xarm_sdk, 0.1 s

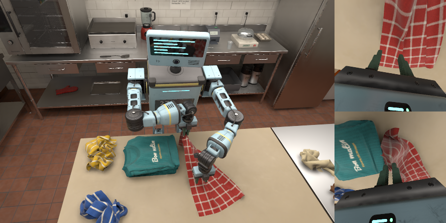R 303 49 1045, 1 0 -100, -10 99 0, 11. L 578 98 947, 0 0 -100, -9 100 0, 45. Base. Camera 1153 -186 2004, -74 10 -67, 10 99 3
right.set_servo_cartesian([302.6, 48.8, 1045.1, -180.0, 0.8, -174.3])
right.set_gripper_position(89)
left.set_servo_cartesian([578.0, 98.1, 946.9, 179.9, 0.2, -175.1])
left.set_gripper_position(347)
base.move(0.0, 0.0, 0.0)

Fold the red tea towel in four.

right.set_servo_cartesian([301.9, 48.3, 1059.5, -180.0, 0.8, -174.2])
right.set_gripper_position(52)
left.set_servo_cartesian([581.3, 97.3, 941.6, 179.9, 0.2, -175.1])
